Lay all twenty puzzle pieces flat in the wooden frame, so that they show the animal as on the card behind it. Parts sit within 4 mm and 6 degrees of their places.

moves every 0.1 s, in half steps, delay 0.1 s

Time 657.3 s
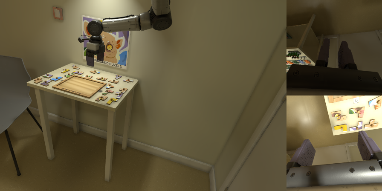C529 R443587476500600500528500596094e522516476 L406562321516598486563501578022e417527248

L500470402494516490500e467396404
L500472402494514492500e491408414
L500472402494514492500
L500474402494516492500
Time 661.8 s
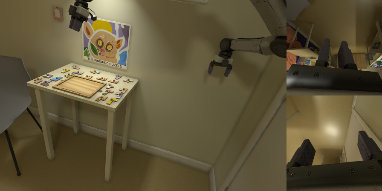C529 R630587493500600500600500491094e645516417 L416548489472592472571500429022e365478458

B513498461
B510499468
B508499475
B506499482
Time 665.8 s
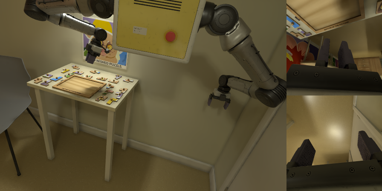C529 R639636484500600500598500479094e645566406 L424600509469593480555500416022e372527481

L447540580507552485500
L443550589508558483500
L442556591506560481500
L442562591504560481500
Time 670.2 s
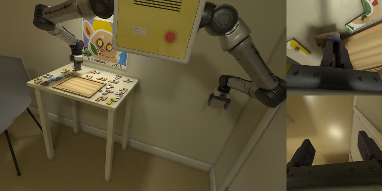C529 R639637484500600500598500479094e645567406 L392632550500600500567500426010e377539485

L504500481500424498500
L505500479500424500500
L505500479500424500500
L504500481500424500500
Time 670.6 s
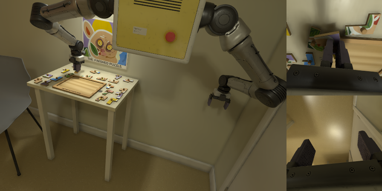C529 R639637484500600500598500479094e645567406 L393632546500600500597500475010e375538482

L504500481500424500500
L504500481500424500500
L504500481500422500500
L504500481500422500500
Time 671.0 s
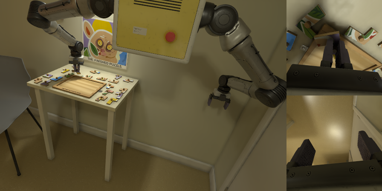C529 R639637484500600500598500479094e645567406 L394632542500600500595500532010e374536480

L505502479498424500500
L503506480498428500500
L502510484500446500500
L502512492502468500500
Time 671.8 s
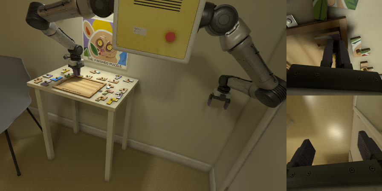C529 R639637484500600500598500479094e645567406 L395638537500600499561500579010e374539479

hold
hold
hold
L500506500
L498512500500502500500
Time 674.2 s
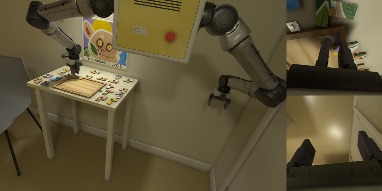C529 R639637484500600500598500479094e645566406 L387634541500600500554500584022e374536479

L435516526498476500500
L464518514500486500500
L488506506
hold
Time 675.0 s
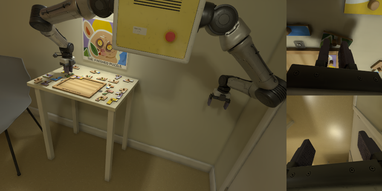C529 R639637484500600500598500479094e645567406 L377640545500600500544500590022e377542481

L502522500500500500478
L498512500
hold
L500500500
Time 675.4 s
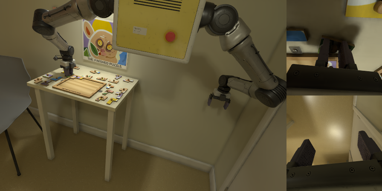C529 R639637484500600500598500479094e645566406 L378643545500600500544500590020e378545482

hold
hold
L500498500
L500484500
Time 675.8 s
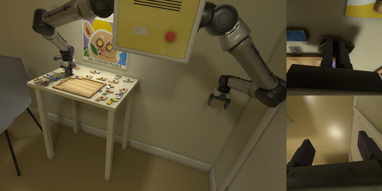C529 R639637484500600500598500479094e645567406 L378643545500600500544500590010e378545482

L498468498500502500500
L501456486500512500500
L505452470500526500500
L508466446500546500500
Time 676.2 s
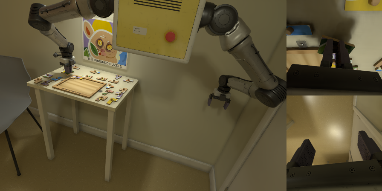C529 R639637484500600500598500479094e645566406 L378634542499600500553500585010e373535479

L513484427498562500500
L514494419498568500500
L514498419498568498500
L514500419500570498500
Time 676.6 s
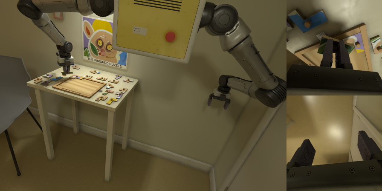C529 R639637484500600500598500479094e645567406 L381632525500600500587500550010e369523475

L514502419500570500500
L514504419498568500500
L514506423498564500500
L509508443500548500500
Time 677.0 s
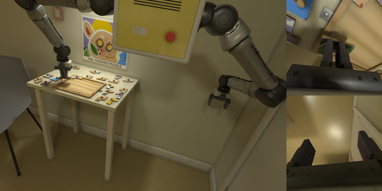C529 R639637484500600500598500479094e645566406 L384633508500600500600500500010e368514473

L506512466500530500500
L503520486
L501526496
L500520500500500500500
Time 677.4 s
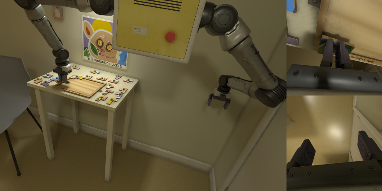C529 R639637484500600500598500479094e645567406 L385637503500600500599500487010e368517473

L500510500
hold
hold
hold
L502506500500498500500
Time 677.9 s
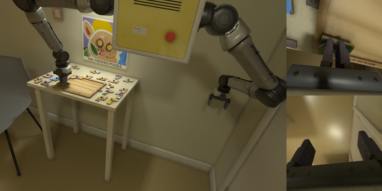C529 R639637484500600500598500479094e645567406 L385638503500600500599500487010e368518472

L502512500500496500500
L502514500
L500514500
L498512500
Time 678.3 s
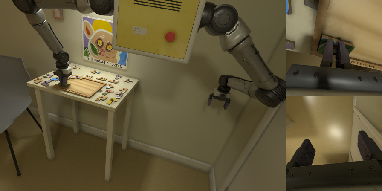C529 R639637484500600500598500479094e645567406 L385641503500600500599500488010e368521472

L496506499
hold
L498500500
hold
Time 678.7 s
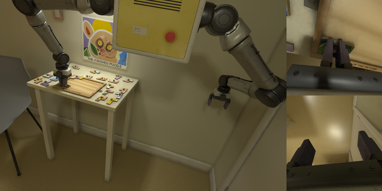C529 R639637484500600500598500479094e645567406 L385642503500600500599500488010e368522472

hold
L500500500500500500510
L500500500500500500507
hold
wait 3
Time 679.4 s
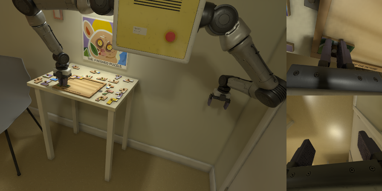C529 R639637484500600500598500479094e645567406 L385642503500600500599500488017e368522472

L500492500
L500474500
L490462506500506500505
L473462518500516500500
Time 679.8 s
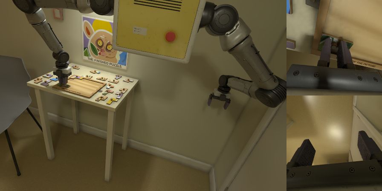C529 R639637484500600500598500479094e645566406 L384637503500600500599500487017e368517473

L456470533500530500500
L438484547500544500500
L423492556500552500500
L419498557500558500500
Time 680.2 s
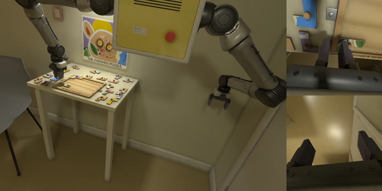C529 R639637484500600500598500479094e645567406 L371633513500600500591500458022e368515473

L417500559500560500500
L414504562500564500500
L409508567500566500500
L423514556500554500500
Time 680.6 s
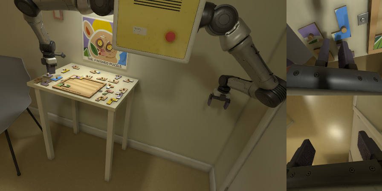C529 R639637484500600500598500479094e645566406 L352633526501600500562499422022e370527475

L453522534500536502500
L478520515502518502500
hold
hold
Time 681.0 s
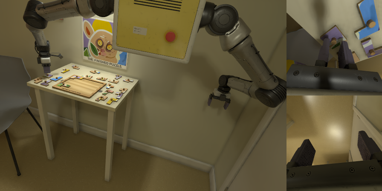C529 R639637484500600500598500479094e645566406 L346637531501600500548500412022e373536477

hold
L500516500
L502532500
L504532501
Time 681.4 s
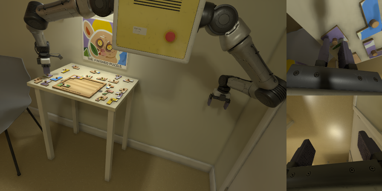C529 R639637484500600500598500479094e645567406 L345640531500600500548500412022e374539477

L502522500500500500478
L498512500
hold
hold
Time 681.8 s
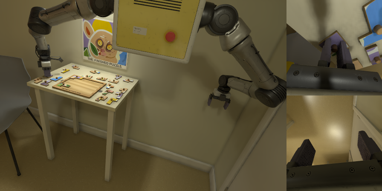C529 R639637484500600500598500479094e645566406 L345643531500600500548500412011e376543478

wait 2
L500498500
L500484500
L502468500
L509456496500488500500
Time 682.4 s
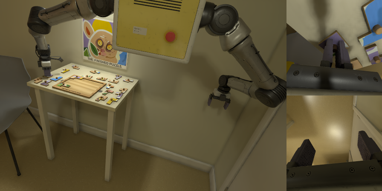C529 R639637484500600500598500479094e645566406 L346641531500600500548500412010e374539477

L523452489500474500500
L542464479498456500500
L560482473498440500500
L566496470500432498500
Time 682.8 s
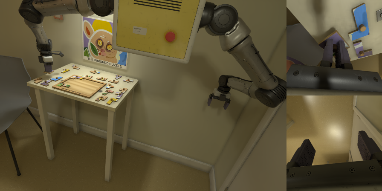C529 R639637484500600500598500479094e645567406 L352632528499600500569500427010e370525474

L566500470500430498500
L566500470500430500500
L566500470500430500500
L566500470500430498500
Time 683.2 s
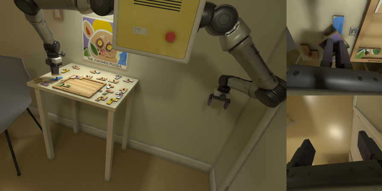C529 R639637484500600500598500479094e645567406 L367632522499600500596501471010e368519474

L564500470500430498500
L564502472500430500500
L562506473498432500500
L548510480498450500500
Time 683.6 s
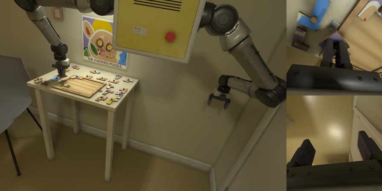C529 R639637484500600500598500479094e645567406 L381632515499600500597501522010e368517473

L528514486500470500500
L512520494500486498500
L502526498
L500520500
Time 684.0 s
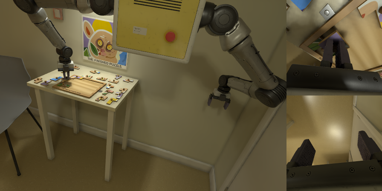C529 R639637484500600500598500479094e645567406 L386636513500600500591500541010e369521473

L500510500
hold
hold
hold
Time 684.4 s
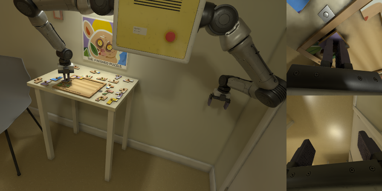C529 R639637484500600500598500479094e645566406 L386638513500600500591500541010e369523473

hold
L500506500
L500512500
L502516498
L502514498
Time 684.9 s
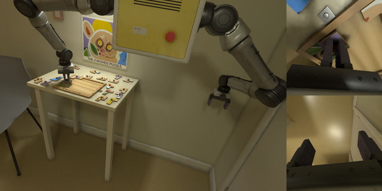C529 R639637484500600500598500479094e645567406 L386640513500600500591500541010e369525473

L496510499500498502500
L492506498
hold
hold
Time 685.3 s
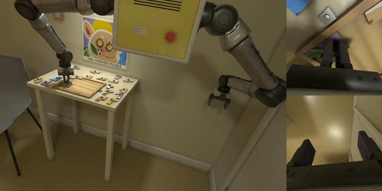C529 R639637484500600500598500479094e645566406 L386642513500600500591500542010e369526473

L498500500500500500510
L498500500500500500507
hold
hold
L502498500
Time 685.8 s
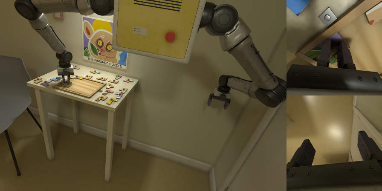C529 R639637484500600500598500479094e645567406 L386642512500600500591500542020e369526473

L502484500
L498468502500500500505
L486460507500504500500
L474464515500508500500
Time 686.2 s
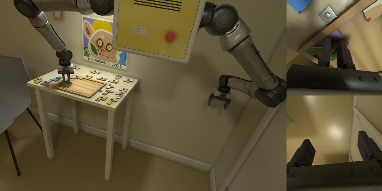C529 R639637484500600500598500479094e645566406 L385637513500600500591500542017e368520473

L455476527500512500500
L437490535500516500500
L429500539500518500500
L432508538500518500500
